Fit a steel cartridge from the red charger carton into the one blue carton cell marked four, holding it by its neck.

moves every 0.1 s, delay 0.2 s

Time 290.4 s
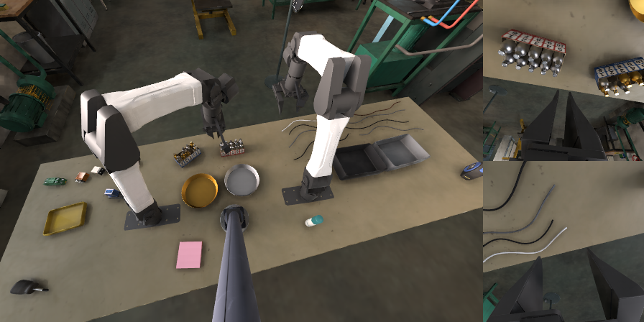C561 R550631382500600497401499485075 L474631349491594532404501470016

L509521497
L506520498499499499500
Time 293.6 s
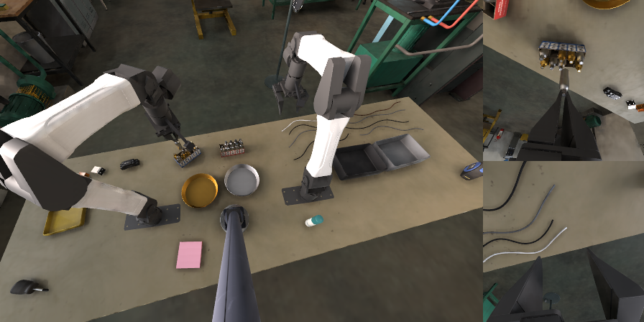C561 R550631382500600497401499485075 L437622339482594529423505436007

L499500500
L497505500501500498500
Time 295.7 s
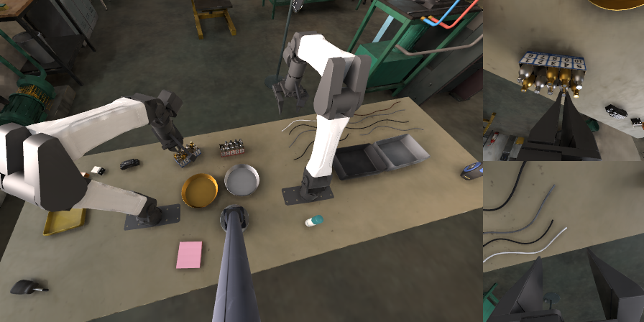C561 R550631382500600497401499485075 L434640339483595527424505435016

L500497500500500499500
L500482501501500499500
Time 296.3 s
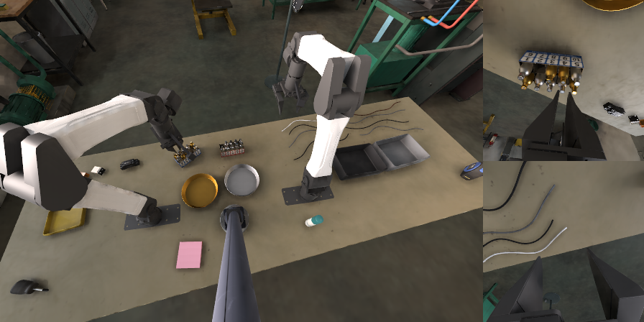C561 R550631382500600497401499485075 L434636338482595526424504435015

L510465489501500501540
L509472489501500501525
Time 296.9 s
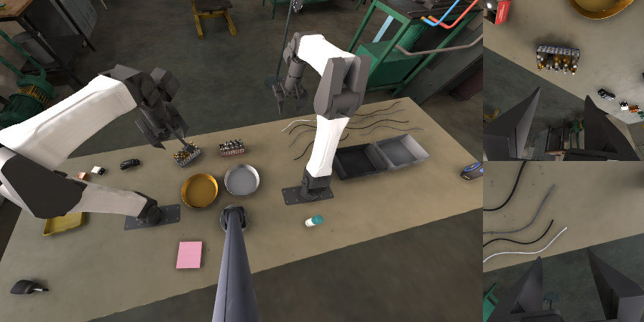C561 R550630382500600497401499485075 L439619334483594528424505435075

hold
hold
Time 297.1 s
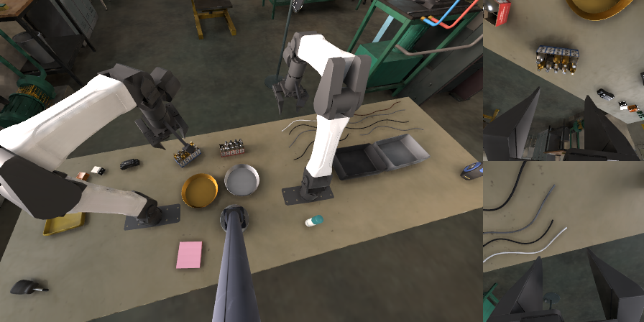C561 R550631382500600497401499485075 L439619334483595528424505435075

hold
hold
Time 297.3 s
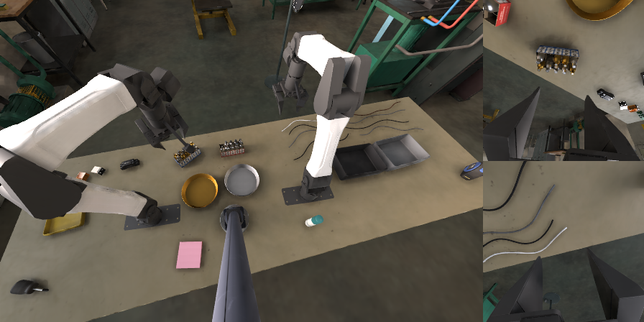C561 R550631382500600497401499485075 L439619334483595528424505435075

hold
hold
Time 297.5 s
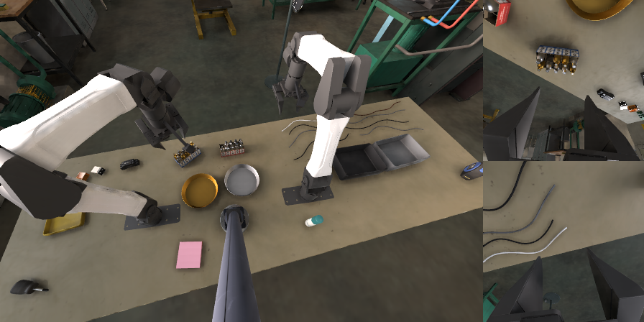C561 R550631382500600497401499485075 L439619334483595528424505435075

hold
hold
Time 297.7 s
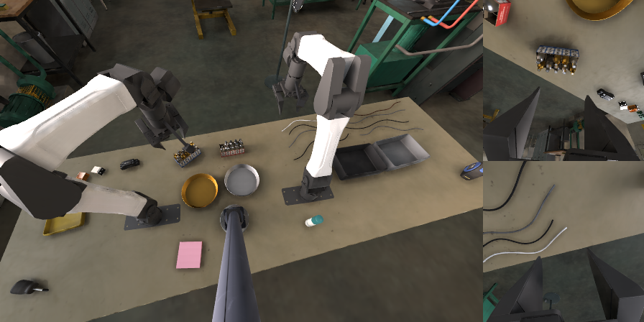C561 R550631382500600497401499485075 L439619334483595528424505435075

done
